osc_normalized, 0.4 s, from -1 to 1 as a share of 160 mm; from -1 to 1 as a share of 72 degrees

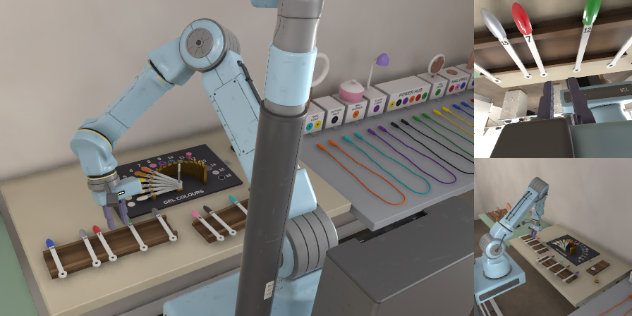R 421 222 882, -37 -3 -93, 7 -100 1, 22. Base. Camera -444 513 1679, 68 -48 -56, -53 -84 8

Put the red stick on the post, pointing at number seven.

[-0.142, 0.172, -0.179, 0.002, -0.002, -0.043, 0.39, 0.000, 0.000, 0.000]
